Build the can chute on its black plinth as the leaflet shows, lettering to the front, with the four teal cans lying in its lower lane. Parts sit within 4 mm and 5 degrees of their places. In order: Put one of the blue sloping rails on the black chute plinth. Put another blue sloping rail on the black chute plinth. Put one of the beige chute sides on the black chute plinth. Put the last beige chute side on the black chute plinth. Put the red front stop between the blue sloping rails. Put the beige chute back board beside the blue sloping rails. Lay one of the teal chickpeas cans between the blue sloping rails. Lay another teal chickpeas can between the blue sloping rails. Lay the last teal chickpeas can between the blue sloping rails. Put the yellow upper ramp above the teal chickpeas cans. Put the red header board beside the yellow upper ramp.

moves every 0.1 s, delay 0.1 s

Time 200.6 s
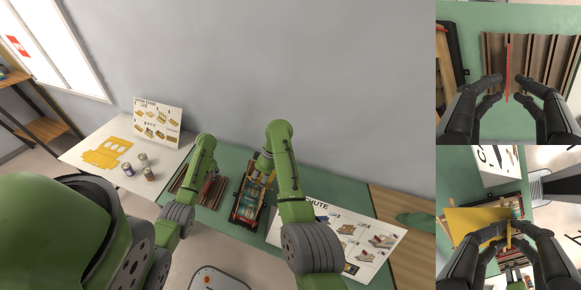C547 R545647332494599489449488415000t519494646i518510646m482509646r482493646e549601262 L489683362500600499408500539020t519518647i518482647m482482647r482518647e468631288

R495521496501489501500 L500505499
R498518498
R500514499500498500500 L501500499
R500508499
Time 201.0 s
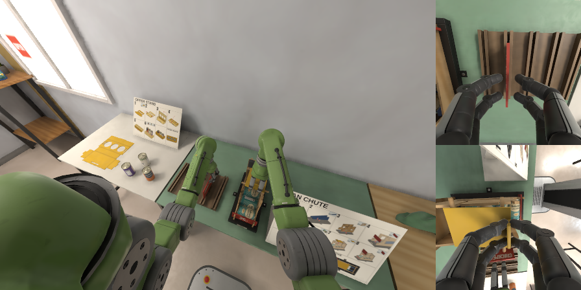C547 R543655331495599489461488409000t519494646i518510646m482509646r482493646e549606262 L489685362500600500408500539020t519518647i518482647m482482647r482518647e468632288

R500503499 Le501504503
hold
R501499498501500500500
hold
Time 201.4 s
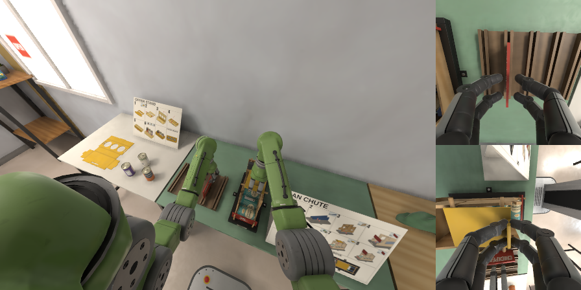C547 R543657331495599489462488408000t519494646i518510646m482509646r482493646e549607261 L489685362500600500408500539020t519518647i518482647m482482647r482518647e468632288

hold
R500499499
hold
R499499499
R498498498501500499500
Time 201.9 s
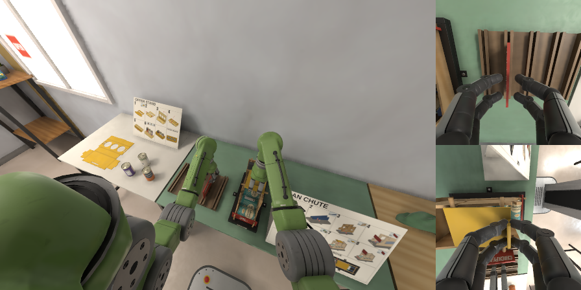C547 R543657331495599489462488408000t519494646i518510646m482509646r482493646e549607261 L489685362500600500408500539020t519518647i518482647m482482647r482518647e468632288

R498499497501500498500
R499502497
R500504498
R501505499
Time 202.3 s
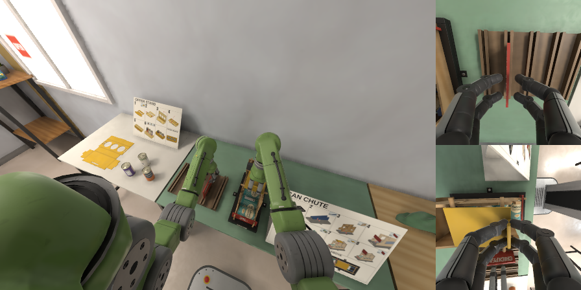C547 R542658331497599490462490408000t519494646i518510646m482509646r482493646e548608261 L489685362500600500408500539020t519518647i518482647m482482647r482518647e468632288

R501505499
R501505499
R500504499
R498502499
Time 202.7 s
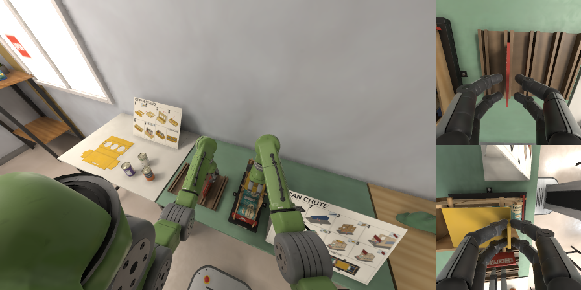C547 R542660331497599490462490408000t519494646i518510646m482509646r482493646e548609261 L489685362500600500408500539020t519518647i518482647m482482647r482518647e468632288

R497501500
R497501500
R498502500
R500502499
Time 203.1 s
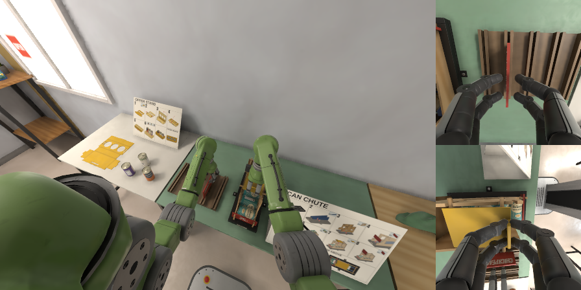C547 R541661331497599490461489408000t519494646i518510646m482509646r482493646e548609261 L489685362500600500408500539020t519518647i518482647m482482647r482518647e468632288

R501503497
R502504496
R501505497
R501505498
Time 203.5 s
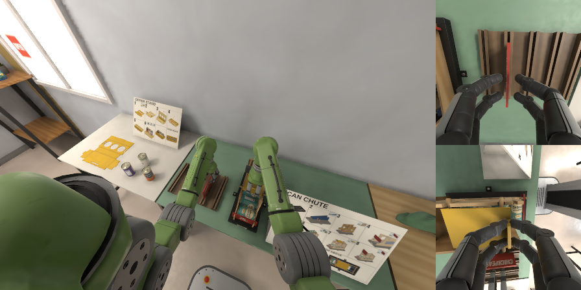C547 R541663331497599490462490408000t519494646i518510646m482509646r482493646e548611260 L489685362500600500408500539020t519518647i518482647m482482647r482518647e468632288

R500505498
R500505498
R500505498t500517490m500477487
R500505498499500501500
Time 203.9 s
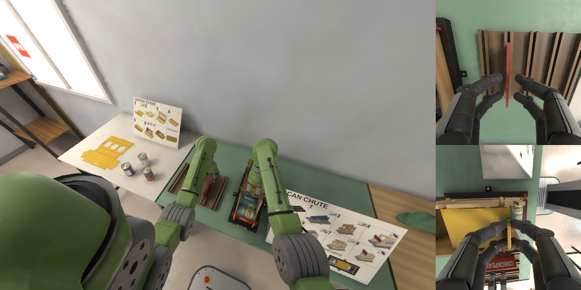C547 R541665331497599490462490408000t519493646i518509646m482509646r482493646e548612260 L489685362500600500408500539020t519518647i518482647m482482647r482518647e468632288

R500505498
R500505499
R500505499
R500505498
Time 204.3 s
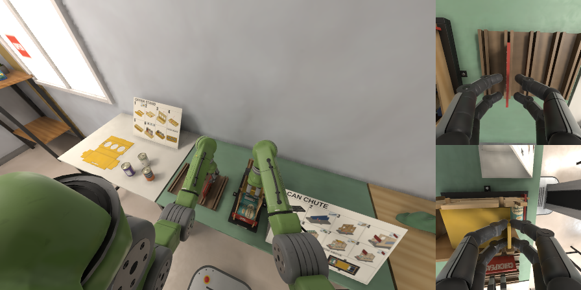C547 R541667331496599489462488408000t519493646i518509646m482509646r482493646e548613261 L489685362500600500408500539020t519518647i518482647m482482647r482518647e468632288

R500504498499500500500
R500504498
R500505499
R500506498
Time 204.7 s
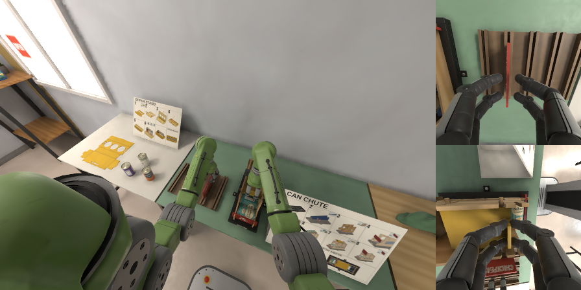C547 R541670331496599488462487408000t519494646i518509646m482509646r482493646e548613261 L489685362500600500408500539020t519518647i518482647m482482647r482518647e468632288

R501505498
R501504498
R500505498
R500505498
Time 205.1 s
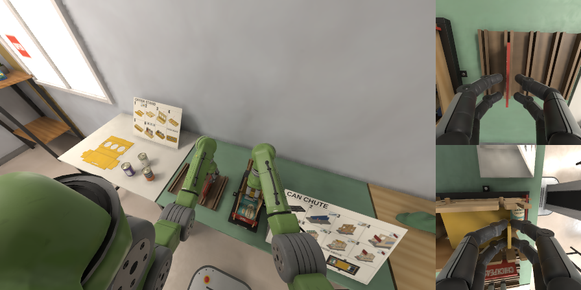C547 R542672331496599488462487408000t519493646i518509646m482509646r482493646e548615261 L489685362500600500408500539020t519518647i518482647m482482647r482518647e468632288

R500505499
R500504499
R500504499
R500504499
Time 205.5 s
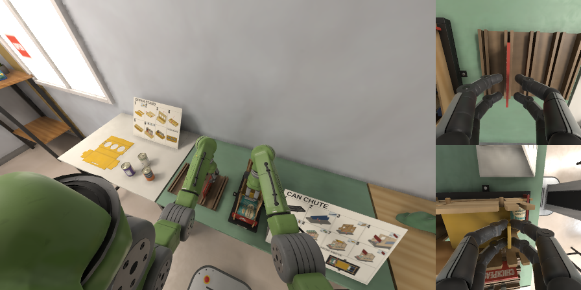C547 R541674331496599488462487408000t519494646i518509646m482509646r482493646e548616261 L489685362500600500408500539020t519518647i518482647m482482647r482518647e468632288

R501504499
hold
hold
hold
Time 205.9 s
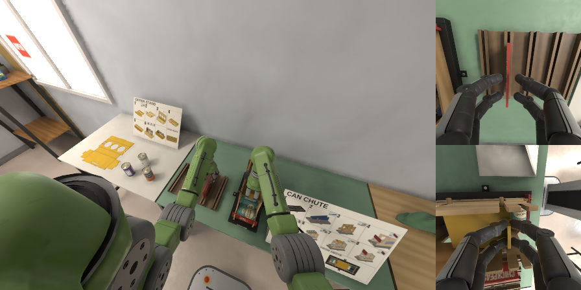C547 R542675331496599488462487408000t519494646i518510646m482509646r482493646e548616261 L489685362500600500408500539020t519518647i518482647m482482647r482518647e468632288

L500505498
L501512498499500500500
L501520498
L501522498t500496500i500503500m500503500r500497500
L501519498t500494500i500505500m500506500r500495500
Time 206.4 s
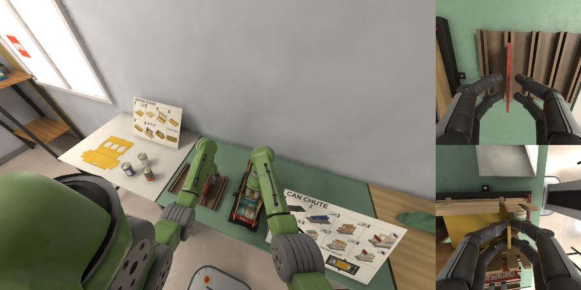C547 R542675331496599488462487408000t519494646i518510646m482509646r482493646e548616261 L489691362500600499408500538020t519518647i518482647m482482647r482518647e468634288

L501512498i500505500r500495500
L501506499t500494500i500505500m500506500r500495500
L500501499t500494500i500505500m500506500r500495500
L500499499t500494500i500505500m500506500r500495500
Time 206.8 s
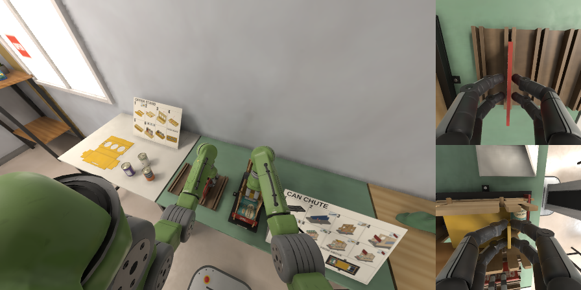C547 R542675331496599488462487408000t519494646i518510646m482509646r482493646e548616261 L490696362500600499408500539008t519511647i518487647m482488647r482513647e468635288

Lt500494500i500505500m500506500r500495500
Lt500499499i500501500m500501499r500495500
Lt500495498i500506498m500507497r500495498
Lt500488494i500516493m500517492r500486493
Lt500482490i500525486m500526486r500478487
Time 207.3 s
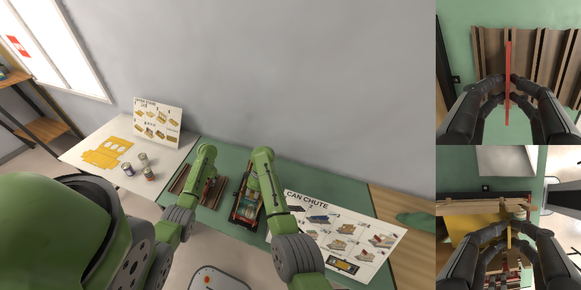C547 R542675331496599488462487408000t519494646i518510646m482509646r482493646e548616261 L490696362500600499408500539001t519508647i518490647m482491647r482508647e468635288

Rt500513494i500481491m500482491r500518491 L500498499t500480489i500527484m500529484r500475485
Rt500504498i500493497m500494497r500506497 L500491499m500528484
R500499499t500499500i500501500m500501500r500499500 L501481499500501500500i500526485r500476486
Rt500499500i500501500m500501500r500499500 L504469497501504500500
R500498499t500499500i500502500m500501500r500499500 L508461495501508500500m500527485e503494500
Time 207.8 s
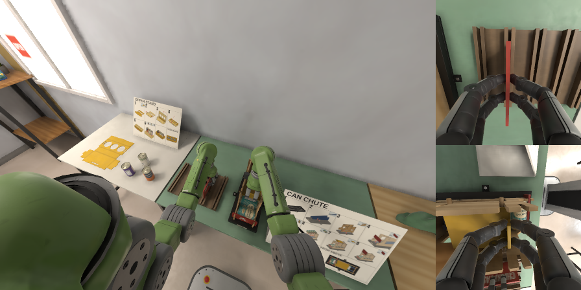C547 R542675331496599488462487408003t519492646i518511646m482511646r482492646e548616261 L490691361500600499408500540000t519507647i518491647m482491647r482507646e468633287

R500491498t500498500i500502500m500502500r500498500 L513460492501513500500e505494501
R500482498 L517463490500517500500e506494502
R500475495501500500500t500491500i500507500m500507500r500491500e500493501 L518466489500519500500e507491501
R498475489503500501500t500484499i500513500m500513500r500484499 L519468489501519500500
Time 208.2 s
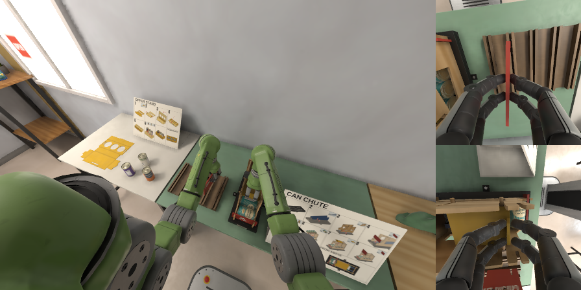C547 R542672331496599488462488408008t519489646i518513646m482513646r482489646e548615261 L495677358500600501418499557000t519507647i518491647m482491647r482507646e470632286

R493482477509500501500t500481500i500518501m500518501r500481500e500502465 L519469489501519499500e504495501
R488493464513500500500t500482500i500520500m500520500r500481500 L518468488500520499500
R484505454516500500500t500485500i500517500m500517500r500484500 L518467489500520500500
R483517452518500501500i500510500m500510500r500489500 L518469488501519500500
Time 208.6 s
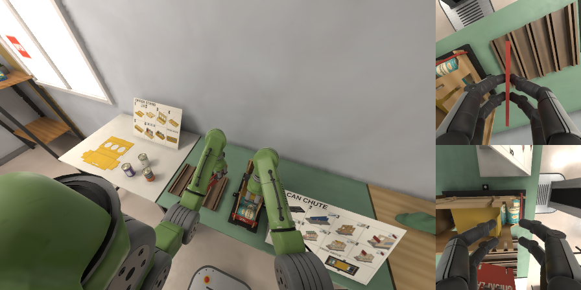C547 R538666321496600502462501408048t519468646i518532647m482531647r482469646e548620239 L502664354502600502437499577000t519507647i518491647m482491647r482507646e473628286

R490529454519500502500t500495500m500505500 L519469489501519500500
R500536458519500502500 L519470489501519500500
R507536465517500502500 L520472489500519500500
R510532471514501502500 L521475489500519499500
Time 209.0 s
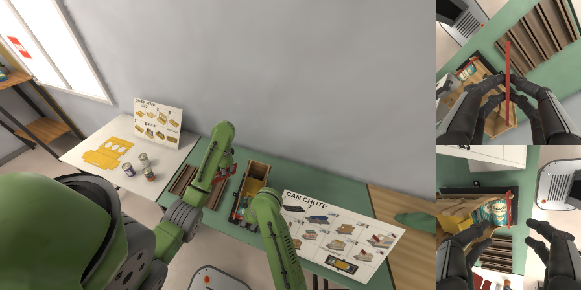C547 R535678305494596529461525411062t519461646i518539647m482539646r482461646e552630208 L510652350502600504460497592000t519507647i518491647m482491647r482507646e476619286

R509524479510501501500 L523480488500519499500
R506515487507500500500 L524487486500519500500
R502506494 L526493484500519501500
R500502497 L528496483500519501500
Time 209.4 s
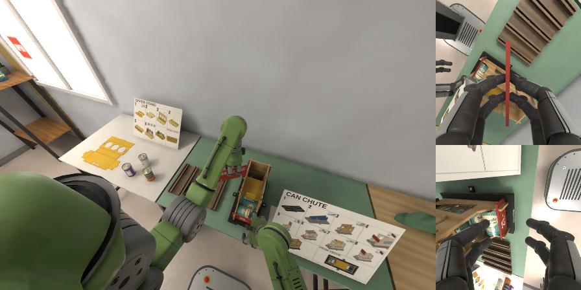C547 R538687298493591541461536415062t519461646i518539647m482539646r482461646e554631196 L520645345503600503487497599000t519507647i518491647m482491647r482507646e479613285

L529498482500519501500
L528498481500519500500
L527498480499519501500
L525498478498519501500
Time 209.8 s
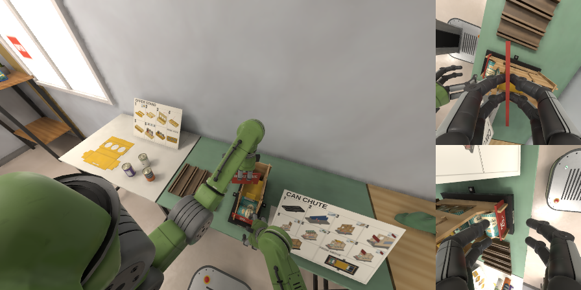C547 R538687297493591541461536415062t519461646i518539647m482539646r482461646e554631195 L532644338502600502514497599000t519507647i518491647m482491647r482507646e484611283

L521498478498517501500
L515500480499514501500
L509505486499509501500
L503510492499505501500
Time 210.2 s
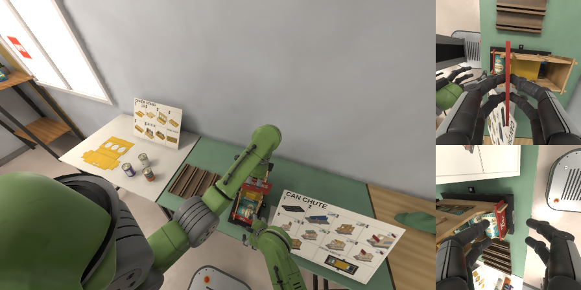C547 R538687297493591541461536415062t519461646i518539647m482539646r482461646e554631195 L540644329500600500537500593000t519507647i518491647m482491647r482507646e487610281

L500510497
L499508499
hold
hold
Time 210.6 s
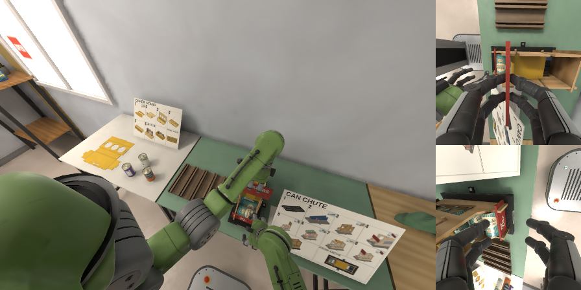C547 R538687297493591541461536415062t519461646i518539647m482539646r482461646e554631195 L540648328499600499539501592000t519507647i518491647m482491647r482507646e487612281

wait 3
Lt500482491
R499500500
hold
hold
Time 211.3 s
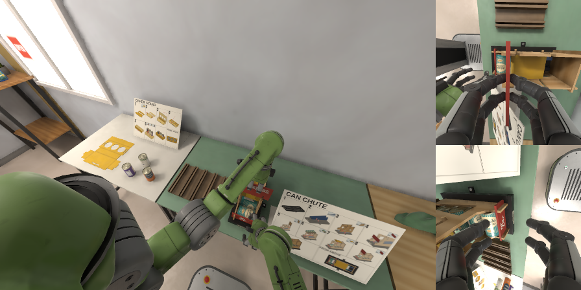C547 R538687298493591541461536415062t519461646i518539647m482539646r482461646e554631195 L540648328499600499539501592000t519507647i518491647m482491647r482507646e487612281

R499499499
hold
L498500498
L497500498
L498502498
L499504499e500500499
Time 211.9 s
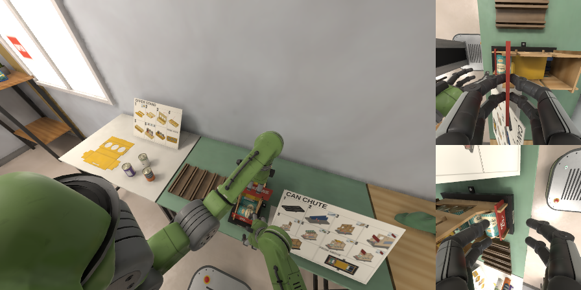C547 R538687297493591541461536415062t519461646i518539647m482539646r482461646e554631195 L540648328499600499539501592000t519507647i518491647m482491647r482507646e486613280

L499505499e500500499
L499505499e500501499
L499505499e500502499
L499505499e500501499
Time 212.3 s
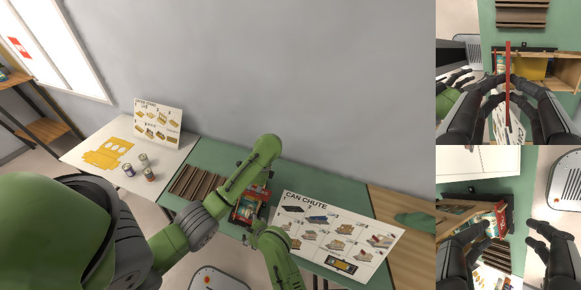C547 R538687298493591541461536415062t519461646i518539647m482539646r482461646e554631195 L540651328499600499539501592000t519507647i518491647m482491647r482507646e486614280

L499505499e500501499
L499506499e500501499
L499505499e500501499
L499505499e499500499
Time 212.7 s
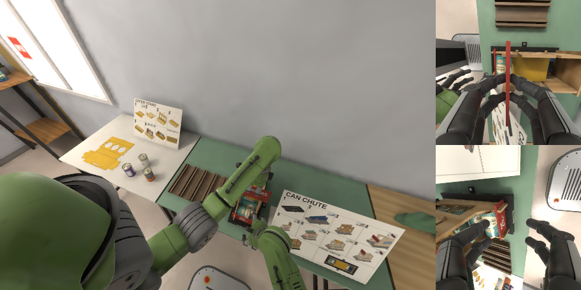C547 R538688298493591541461536415062t519461646i518539647m482539646r482461646e554631196 L540654328499600499539501592000t519507647i518491647m482491647r482507646e485614279

Re500500500 L499505499e499500499
L499505500e499500499
Re500501500 L499505500e499500500
L499505499e500501499
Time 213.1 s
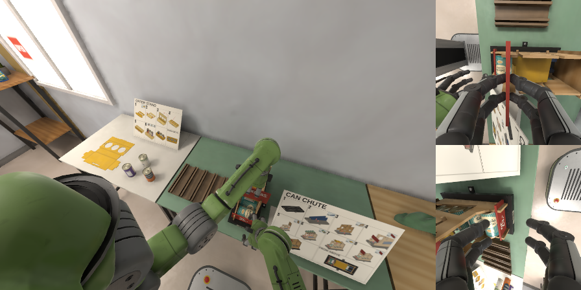C547 R538688298493591541461536415062t519461646i518539647m482539646r482461646e554631196 L540657328499600499539501592000t519507647i518491647m482491647r482507646e485615279

L499505499e499502499
L499505499
L499505499
L499505499
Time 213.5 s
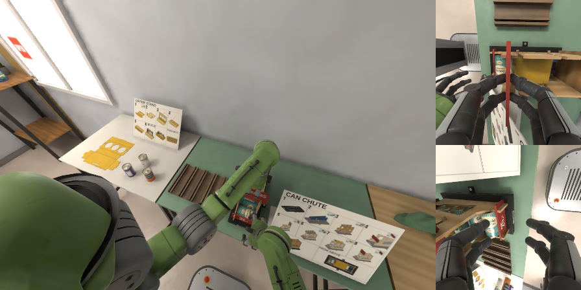C547 R538688298493591541461536415062t519461646i518539647m482539646r482461646e554631196 L540659328499600499539501592000t519507647i518491647m482491647r482507646e484616279

L499505499
L499505499
L499505499
L500505500
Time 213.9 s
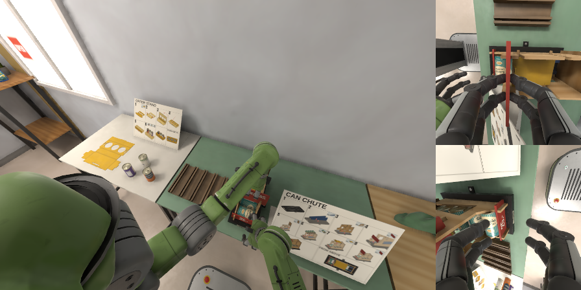C547 R538688298493591541461536415062t519461646i518539647m482539646r482461646e554631196 L540661328499600499539501592000t519507647i518491647m482491647r482507646e484617279

L499505499
L499505499
hold
hold
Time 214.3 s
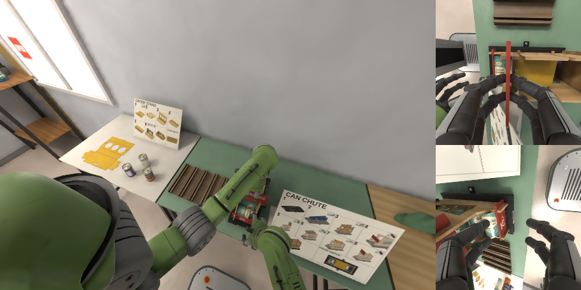C547 R538688298493591541461536415062t519461646i518539647m482539646r482461646e554631196 L540664328499600499539501592000t519507647i518491646m482491647r482507646e484618278

hold
R506500496500500499500t500505500i500495500m500495500r500505500 Lt500491496i500514493m500514494r500487494
R514500493500500497500e498502491 Lt500501500i500501500m500501500r500499500
R527500487500500495500t500505500i500495500m500495500e494503485 Li500499500m500499500r500501500
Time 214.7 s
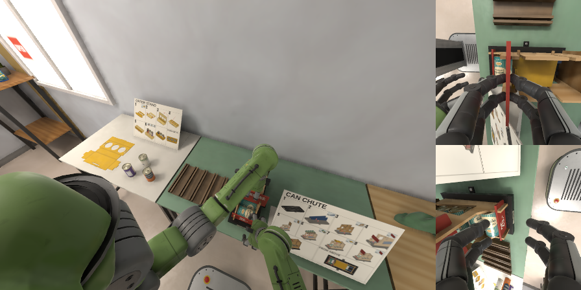C547 R539688297494591541461536415058t519463646i518537647m482537646r482463646e553631194 L540664328499600499539501592001t519507647i518491647m482491647r482508646e484618278

R538500483500500493500i500496499m500496500r500504500 L499499499t500502500i500499500m500499500r500501500
R545500480500501491500t500508499i500488498m500488498r500511498 L499492499i500498499m500498499r500502499
R546499479500501491500t500502500i500497500m500497500r500502500 L499483500t500499499i500501499m500501499r500499499
R541499481500500491500t500499500i500502500m500502500r500499500 L495471502502500499500t500505499i500495499m500495499r500505499
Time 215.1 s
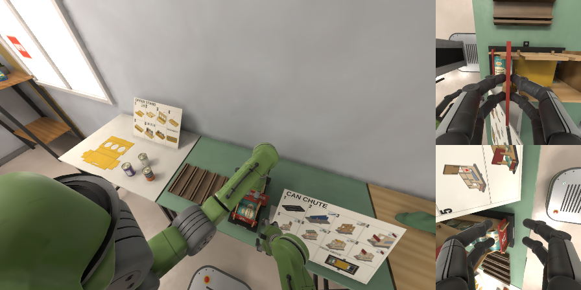C547 R555686290503591541464539415043t519470646i518529646m482529646r482471645e547629186 L540660328499600500539501592005t519510647i518489647m482489647r482510646e484615279

R534499484500500492500r500495501 L490463505505500497500t500511500i500490500m500491500r500510500
R524499489500500494500 L481460510509500493500t500516500i500485501m500485500r500516501
R515500492 L474462514513500490500t500518500i500482501m500482500r500519501
R507499496500501498500 L471465517515500489500t500514500i500486500m500485500r500515500
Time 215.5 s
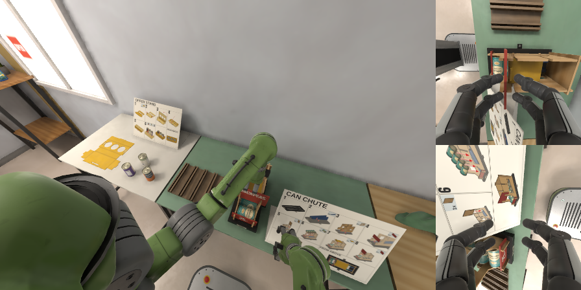C547 R568686284511591541468542415050t519467646i518533646m482533646r482467646e540628184 L535645332506599509539489592028t519522647i518478647m482479647r482521646e478613276

L471468517515500490500m500491500
L474473515513500491500
R500500500 L479478513511500493500r500502500
L486484509508500495500
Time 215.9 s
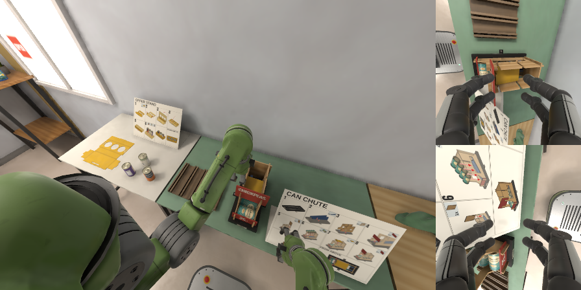C547 R570686283512591541468542415050t519467646i518533646m482533646r482467646e540628184 L524633339521594528535466587050t519533647i518467647m482468647r482532646e471618272

L491490505505500497500
L496495502
hold
hold
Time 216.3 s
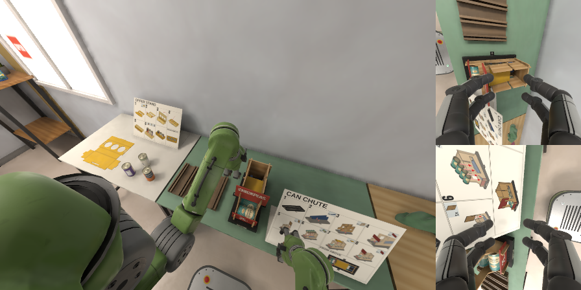C547 R570686283512591541468542415050t519467646i518533646m482533646r482467646e540628184 L521629342525591534534459585050t519533647i518467646m482468647r482533646e470619271

hold
hold
hold
hold
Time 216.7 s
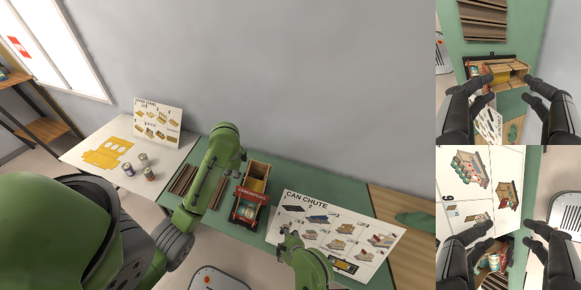C547 R570686283512591541468542415050t519467646i518533646m482533646r482467646e540628184 L521629342525591534534459585050t519533647i518467646m482468647r482533646e470619271

hold
hold
hold
hold
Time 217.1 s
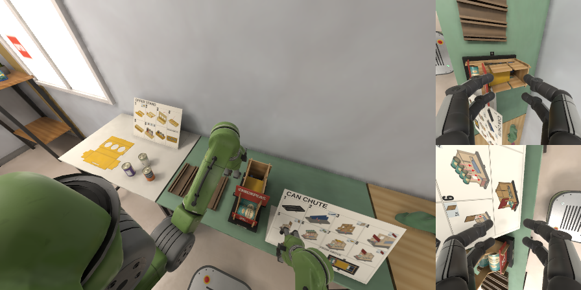C547 R570686283512591541468542415050t519467646i518533646m482533646r482467646e540628184 L521629342525591534534459585050t519533647i518467646m482468647r482533646e470619271

done
